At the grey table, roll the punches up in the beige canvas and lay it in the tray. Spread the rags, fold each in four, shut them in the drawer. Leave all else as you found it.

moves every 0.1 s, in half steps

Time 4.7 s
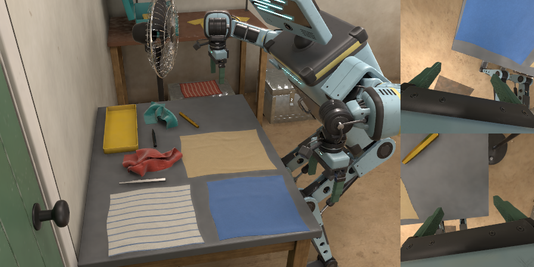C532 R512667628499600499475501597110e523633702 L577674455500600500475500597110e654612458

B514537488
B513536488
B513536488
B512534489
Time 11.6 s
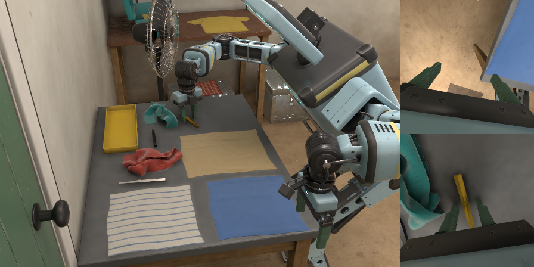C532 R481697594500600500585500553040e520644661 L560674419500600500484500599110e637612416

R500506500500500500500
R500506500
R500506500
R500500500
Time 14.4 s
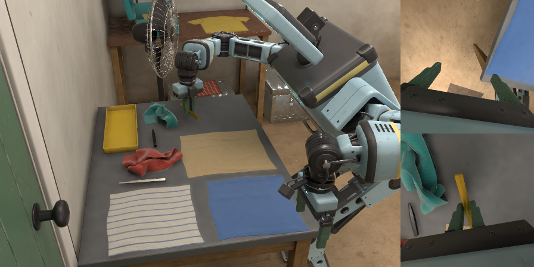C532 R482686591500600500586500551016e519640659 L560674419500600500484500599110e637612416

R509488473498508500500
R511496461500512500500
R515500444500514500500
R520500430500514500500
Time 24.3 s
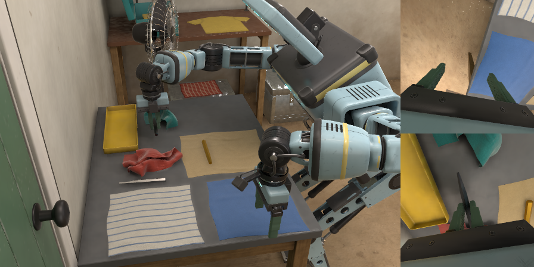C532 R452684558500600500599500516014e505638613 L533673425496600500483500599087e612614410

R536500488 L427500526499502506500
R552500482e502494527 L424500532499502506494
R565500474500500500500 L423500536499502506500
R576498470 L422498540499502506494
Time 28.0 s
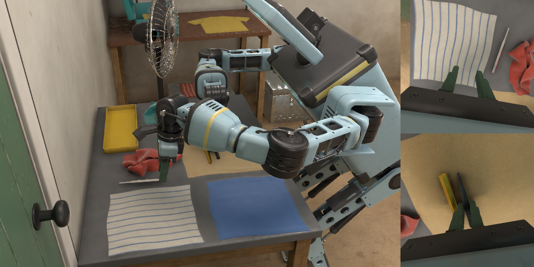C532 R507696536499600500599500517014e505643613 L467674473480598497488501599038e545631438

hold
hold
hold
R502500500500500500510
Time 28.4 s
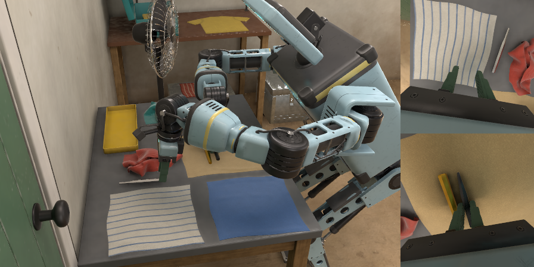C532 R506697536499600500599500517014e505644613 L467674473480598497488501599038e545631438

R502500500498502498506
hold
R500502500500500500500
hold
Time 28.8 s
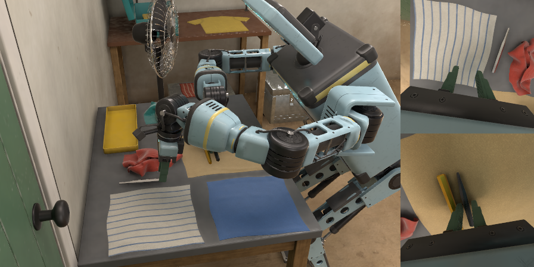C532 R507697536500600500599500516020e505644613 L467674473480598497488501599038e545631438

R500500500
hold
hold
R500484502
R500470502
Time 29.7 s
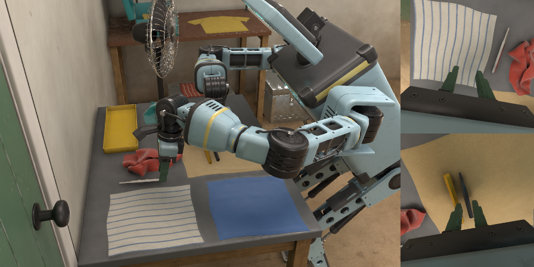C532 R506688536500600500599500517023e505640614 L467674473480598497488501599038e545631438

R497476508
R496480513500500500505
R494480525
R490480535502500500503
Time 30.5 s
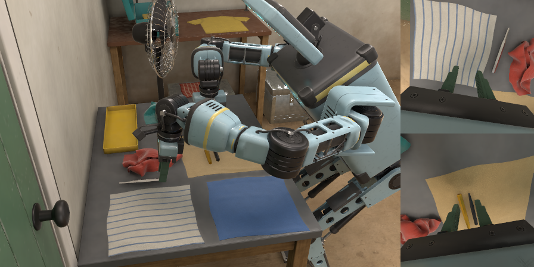C532 R502679553500600500599500517037e507636628 L467674473480598497488501599038e545631438

R477488579e518490572
R476488585500500500503
R475490591
R475494587
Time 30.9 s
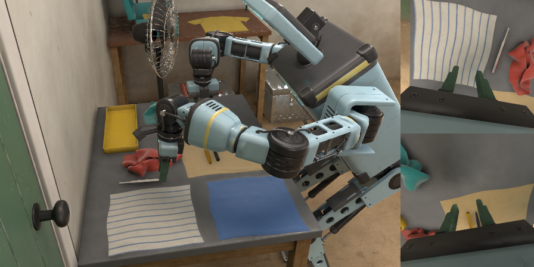C532 R497677570500600500599500517040e512635645 L467674473480598497488501599038e545631438

R485496554
hold
hold
hold
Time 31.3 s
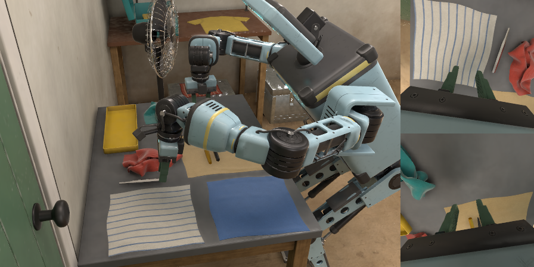C532 R495677577500600500599500517040e514636651 L467674473480598497488501599038e545631438

hold
L500498500
L501496496
L502494490498498502500
L503490482496498501500
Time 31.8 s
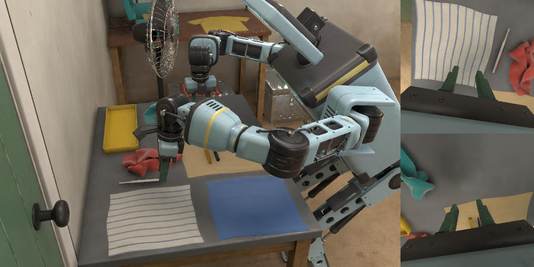C532 R495677577500600500599500517040e514636651 L467673472480598496488502599038e545631437

L504486478494498501500
L505482472494496501500e510478491
L508480467492494501500e512474492
L509474461491494503500e516474488
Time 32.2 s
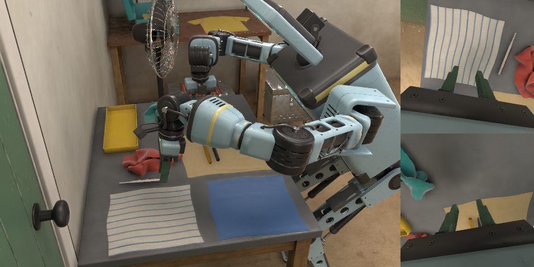C532 R495677577500600500599500517040e514636651 L468671467479597491486506599038e547627436

R500500500 L509470457491494503500e518474487
L514470452489492502500e523470486
L517466448488492502500e525466486
L522464443488490502500e527468484
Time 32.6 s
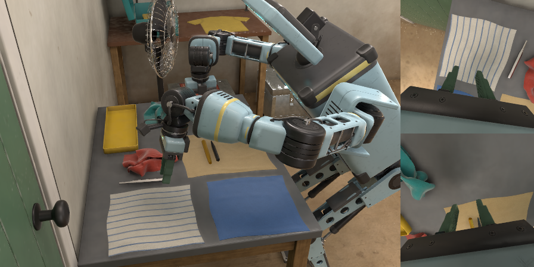C532 R495677577500600500599500517040e514636651 L471663455478596481479514597038e552620433

L525460437488488502500e533464483
L529460434488488502500e537464482
L532458432489488502500e539464482
L536456427489486502500e544466481
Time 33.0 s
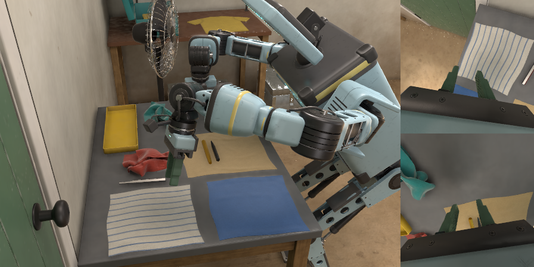C532 R495677577500600500599500517040e514636651 L477654441478593471470522593038e560613429

L545456424490484500500e546468481
L551458423490482500500e550470480
L556460422492482501500e554472481
L560462423494482501500e558474481
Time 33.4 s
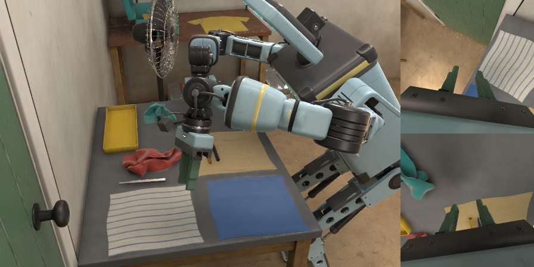C532 R495677577500600500599500517040e514636651 L488645424482591462458528586038e571606424

L565468426496480501500e560480480
L571472427496480501500e564482480
L575478429498480500500e566488481
L578484434502480500500e564494480
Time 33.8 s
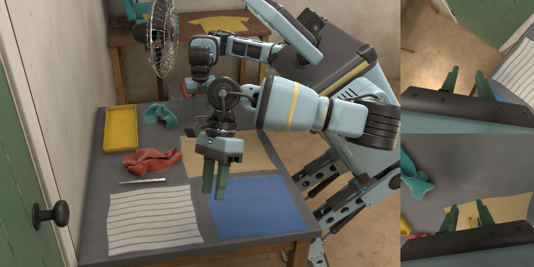C532 R495677577500600500599500517040e514636651 L503639407487589457446530578038e586602420

L579492438504480501500e566496483
L581500442504482499500e564504482
L577508450506482499500e562514482
L576518458510482500500e560518484
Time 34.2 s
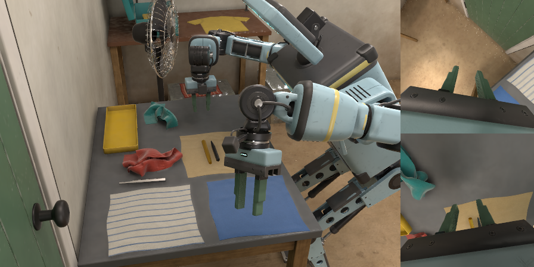C532 R495677577500600500599500517040e514636651 L519638396492591458436528572038e600604415

L573524464512484498500e557522485
L567530473512488498500e553528485
L562538482514488498500e549532486
L555544489516490499500e543536487
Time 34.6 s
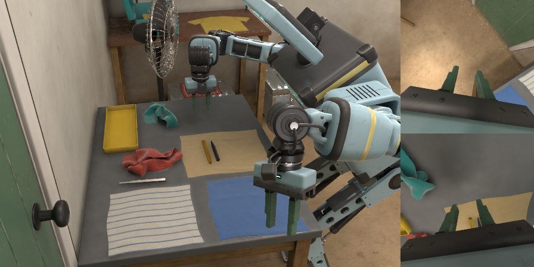C532 R495677577500600500599500517040e514636651 L534644389497594467429521567038e613610412

L545548497518494499500e537544486
L537552506518496499500e531544487
L530554513518498499500e524542490
L521552522518500499500e518544491
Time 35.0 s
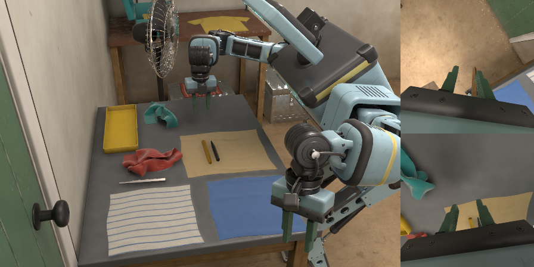C532 R495677577500600500599500517040e514636651 L545656389498598481426511566038e620620409

L513552529521502497500e510550489
L505548533521506497500e504548490
L498546538518508499500e497548491
L493542543516510499500e493546493
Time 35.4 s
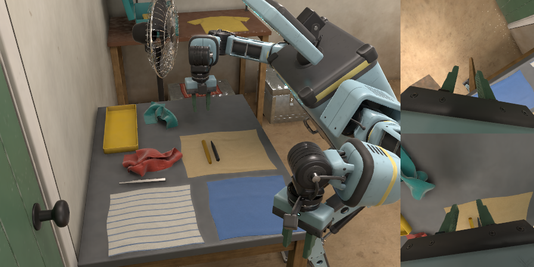C532 R495677577500600500599500517040e514636651 L546667397499600496428502570038e621631407

L488538549514512498500e487540494
L484534550514512498500e481538493
L481528552512514498500
L480522549511516498500
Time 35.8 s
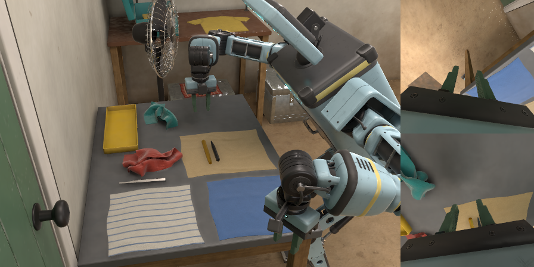C532 R495677577500600500599500517040e514636651 L543674408500600507435495576038e617639406

Re498500500 L478518549510518500500e472528497
L477514543508518499500e474516498
L477506539504518501500e470514499
L476504533502518500500e470510499
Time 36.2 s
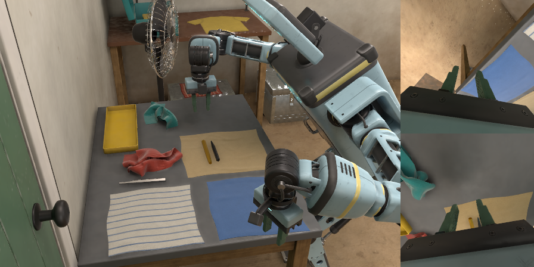C532 R495677577500600500599500517040e514636651 L538677416502599512445491583038e610644405

L478502525500518502500e469508501
L477498518500518502500e476504500
L478496512498518502500e473502502
L479492507495518503500e475500502
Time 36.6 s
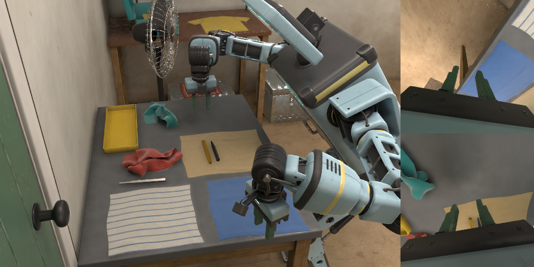C532 R495677577500600500599500517040e514636651 L533677422503599511459491591038e604645406

L479492503495518503500e475496502
L480490499495516503500e477496502
L482490497493514503500e484494501
L485490495493514503500e486494502
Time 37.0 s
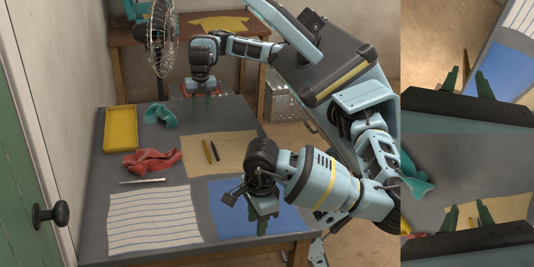C532 R495677577500600500599500517040e514636651 L528675422502600507471494595038e600645406

L485490493494512501500e486494502
L487490494494510501500e486492502
L489492494496510501500e488494502
L491492494496508501500e494498501
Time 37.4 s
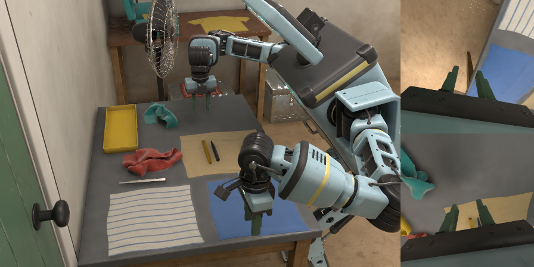C532 R495677577500600500599500517040e514636651 L525673420501600502479498598038e597643406

L493494495496506501500e494494501
L492496497498504502500
L494496499498502502500
L498498500498502500500
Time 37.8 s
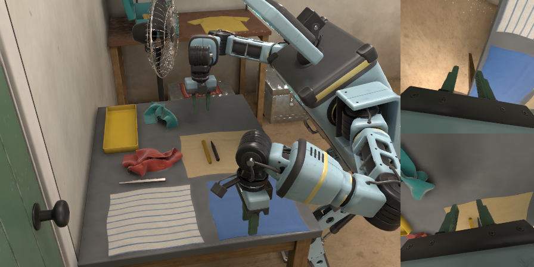C532 R495677577500600500599500517040e514636651 L524672420500600500483500598038e595643407

L500498500500502500500
hold
L500500498
hold
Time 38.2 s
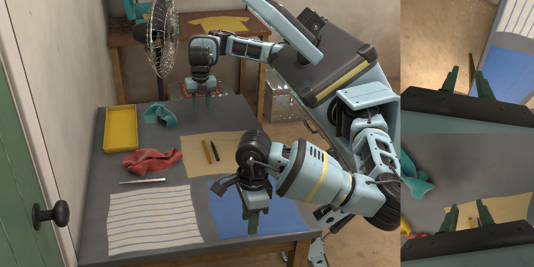C532 R495677577500600500599500517040e514636651 L524672420500600500484500599038e595643407

L497500504500500500493
L471500528500500502500
L442500555499500504500
L428502569499502506500
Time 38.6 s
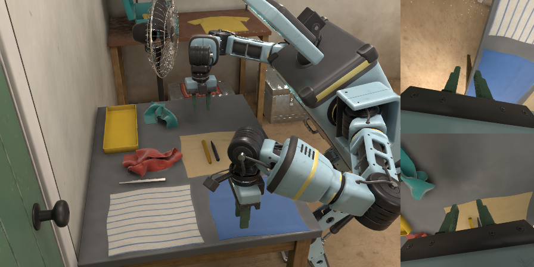C532 R495677577500600500599500517040e514636651 L518672426498600500484500599031e588643408

L428502567499502506500
L432500566499502506500e431500527
L434500566499502508500e437488528
L437500564497500508500e445482527
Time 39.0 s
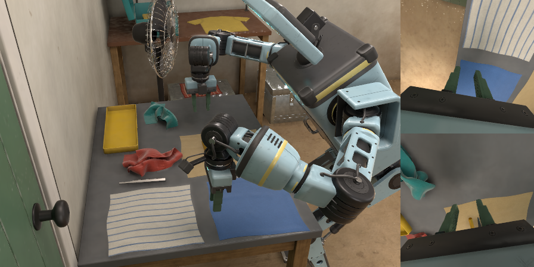C532 R495677577500600500599500517040e514636651 L502672440494600499485500599031e573643414

L437502562499500506500e444488531
L439502561499502506500
L441502561499502508500
L443502561499502508500
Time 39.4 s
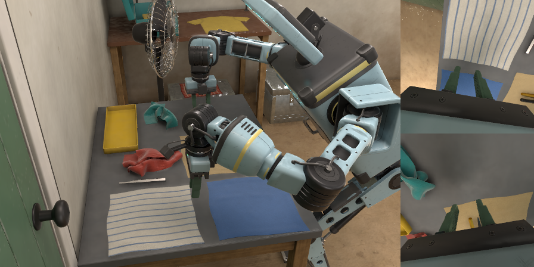C532 R495677577500600500599500517040e514636651 L490672452490599498486501599031e560642422

L446504558499502506500
L446504558499502506500
L448504558499502506500
L450504559499502508500
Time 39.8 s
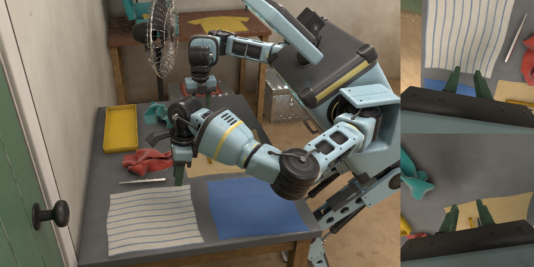C532 R495677577500600500599500517040e514636651 L477673467485599498487501599031e549642432

L452504555499500508500e462494544
L455504553499500506500e464494547
L455506553499502506500e466494547
L457512554499502506500
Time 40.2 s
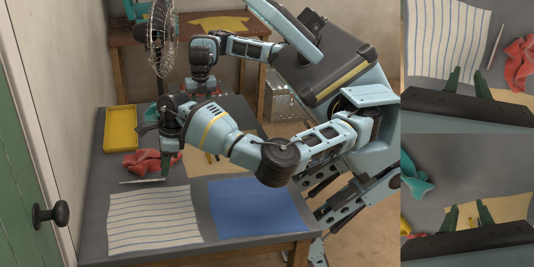C532 R495677577500600500599500517040e514636651 L468674478481598497488501599031e540641443

L459516552499502506500
L461526550499502506500
L464534549497502506500
L466540547499502506500
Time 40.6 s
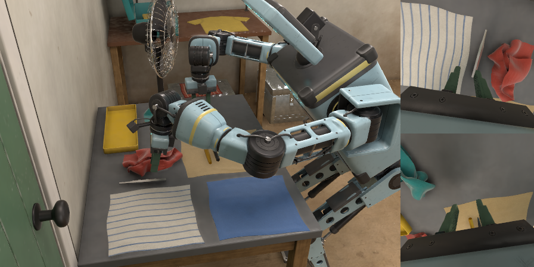C532 R495677577500600500599500517040e514636651 L457680491477597496489502599031e534642453

L470542544
L481528527499500504500
L492508511
hold
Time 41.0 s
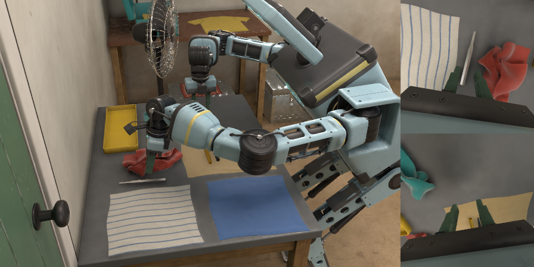C532 R495677577500600500599500517040e514636651 L453686497474597496490502599031e532645459

hold
L496518499500502500497
L494536499
L492546499500502498500
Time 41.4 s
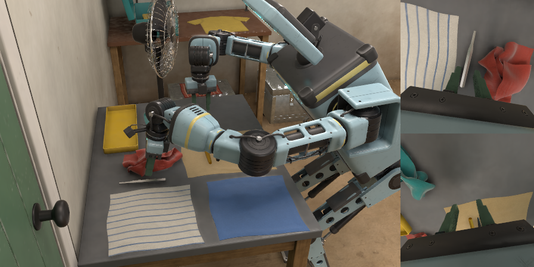C532 R495677577500600500599500517040e514636651 L452690497474597496490502600028e532647460

L492540499
L496524499500502500500
hold
L500500500
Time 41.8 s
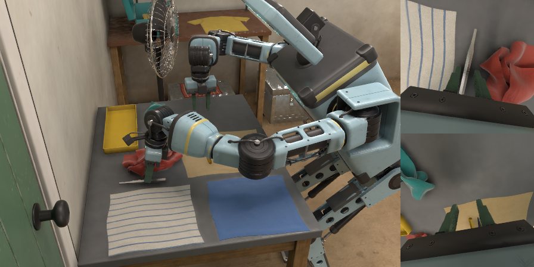C532 R495677577500600500599500517040e514636651 L451695497475597496492502600028e532650460

hold
hold
L500502500
L500504500
L500506500
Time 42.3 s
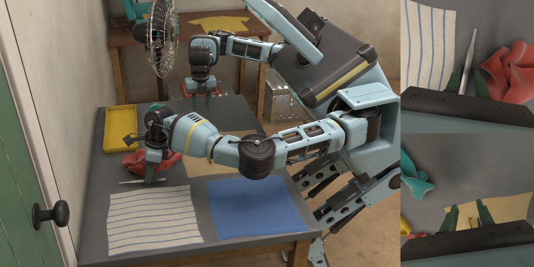C532 R495677577500600500599500517040e514636651 L451696497475597496492502600028e532650461

L500508500
L500508500
L500506500e498494500
L500506500498498500500
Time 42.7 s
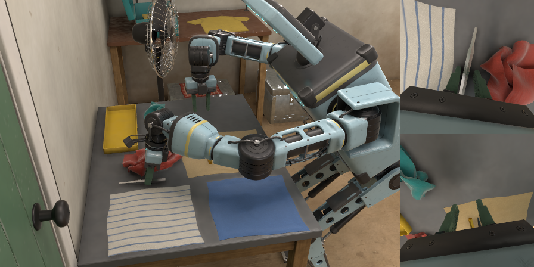C532 R495677577500600500599500517040e514636651 L451697497475597496491502600028e532650460

L500506500
L500506502500500500500
L500506500
L500506500
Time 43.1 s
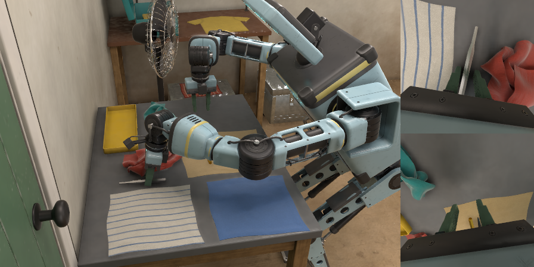C532 R495677577500600500599500517040e514636651 L451699497475597495491502600028e532650461

L500506500
L500506500
L500500500
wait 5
L500500500500500500496
L500498498
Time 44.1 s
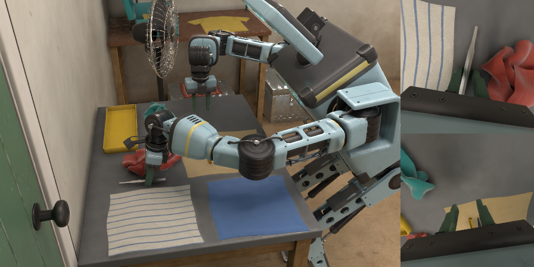C532 R495677577500600500599500517040e514636651 L451698497475597495491502600024e532651461

L500498498500500502496
hold
L500500500500500500496
hold
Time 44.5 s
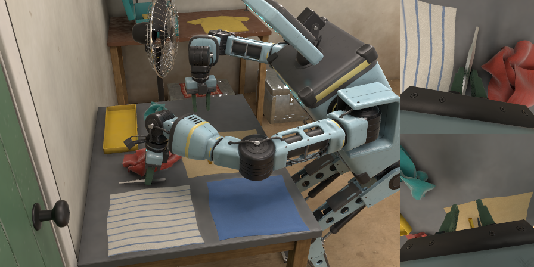C532 R495677577500600500599500517040e514636651 L451698497474596495491502600016e532651460

L498500500500500500496
hold
L500500500500500500496
hold
L500500500500500500496
hold
L500496500
L502474500
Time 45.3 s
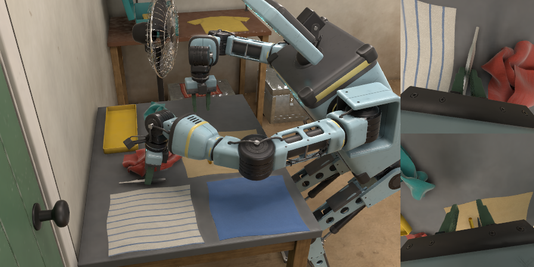C532 R495677577500600500599500517040e514636651 L451698497474597495491502600014e532651460

L504450503500502500500
L506440501
L508446501500502500500
L510458502
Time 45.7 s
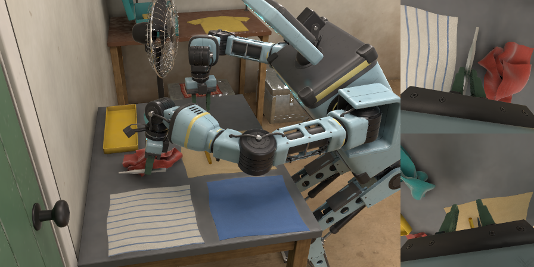C532 R495677577500600500599500517040e514636651 L452687497474596496492502600014e532645460

L512472502500504498500
L513486504500516498500
L517492505500528498500
L523496506502532498500
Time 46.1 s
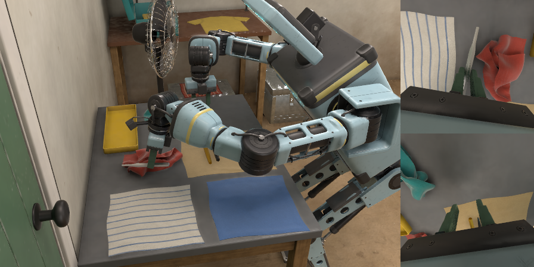C532 R495677577500600500599500517040e514636651 L455683498475597498501502600014e533644457

L529498509502532498500e513500472
L535500512500532498500
L538498514500532498500
L544498517500532498500
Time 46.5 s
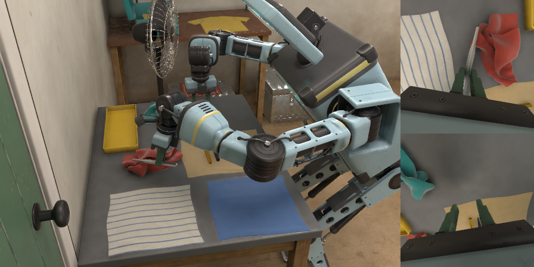C532 R495677577500600500599500517040e514636651 L463682500476597506528502596014e536645451

L546498518500532498500
L548498518502532498500
L549498520502532498500
L551498523500534498500
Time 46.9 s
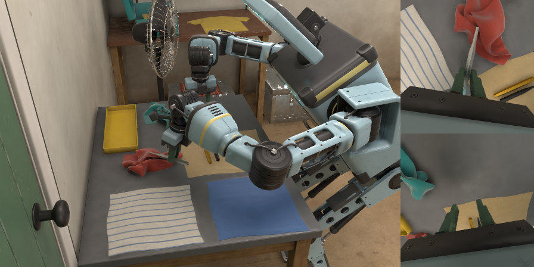C532 R495677577500600500599500517040e514636651 L474682504479597512551500586014e539647445

L551498525500534498500e509500485
L550498527500532498500e509498485
L549498524500532498500
L546500526502532498500
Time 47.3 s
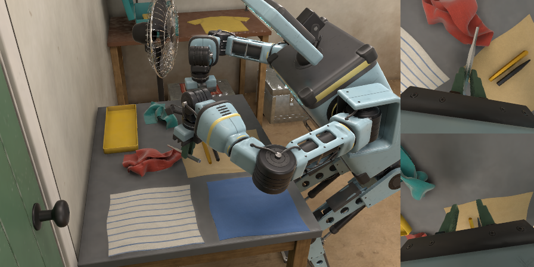C532 R495677577500600500599500517040e514636651 L485682510484597517571500570014e541647442

L544500528502532498500
L542500527500532498500
L538500527500532498500
L533504532502532498500
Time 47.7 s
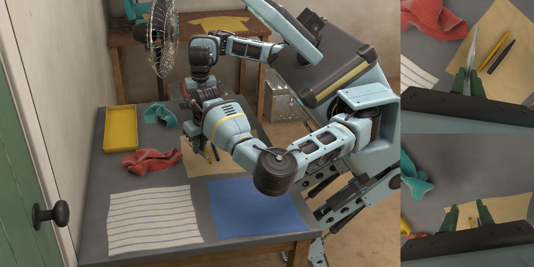C532 R495677577500600500599500517040e514636651 L494682516489597521586499550014e541649442

L530510537502530500500
L529518545502528502500
L526524551502530502500
L523526555502530500500e485510530
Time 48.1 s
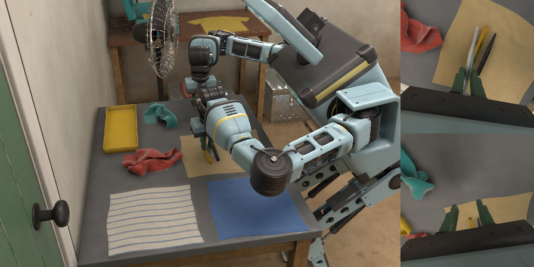C532 R495677577500600500599500517040e514636651 L501685525493597524596499529014e539652446

L521526554502526500500
L513516533502516502500
L504506511
hold
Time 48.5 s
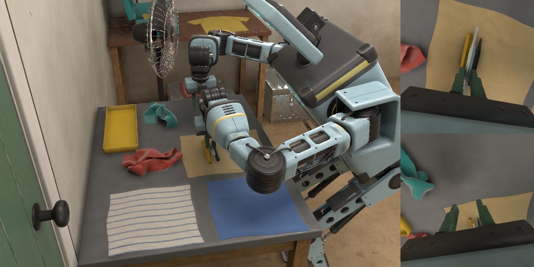C532 R495677577500600500599500517040e514636651 L504689533496597526599500516014e537654450

hold
L500504500
L500510500
L502512500
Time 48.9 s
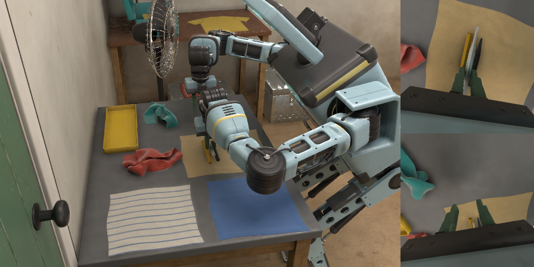C532 R495677577500600500599500517040e514636651 L504690533496597526599500517014e537654450

L502510498
L502510498
L502510500
L502510500
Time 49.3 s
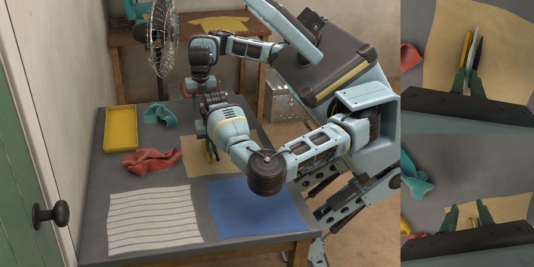C532 R495677577500600500599500517040e514636651 L504693533496597526599500517014e537656450

L500510500
L500506500
hold
hold
